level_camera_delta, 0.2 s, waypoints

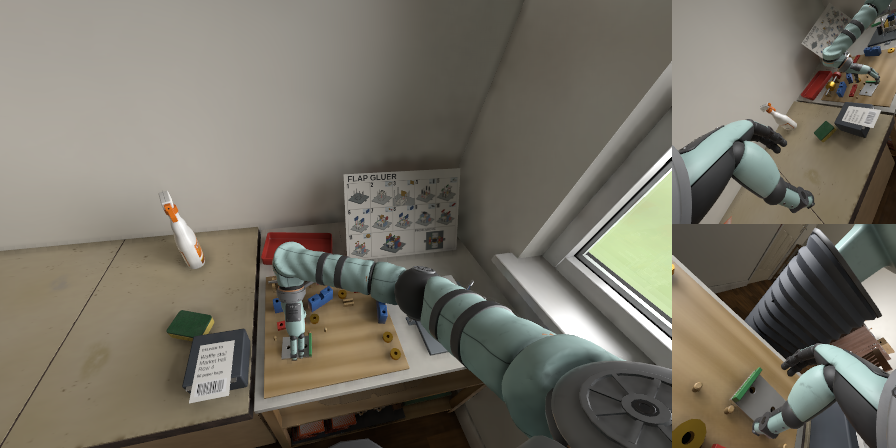R -66 626 282, 0 100 0, 9 0 -100, 68, tips 13 -1 104, 18 79 105, 4 79 105. L -467 281 61, 0 100 0, -14 0 -99, 64, tips 13 -1 104, 17 -78 106, 3 -77 105. Base. Head -22 36. Camera 1399, 3 66 75, 100 -4 0

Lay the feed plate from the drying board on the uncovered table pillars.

R502500501500500499499t500500500i500500500m500499500 L500500500500500500499t500500500m500500500 B500500500 E501500
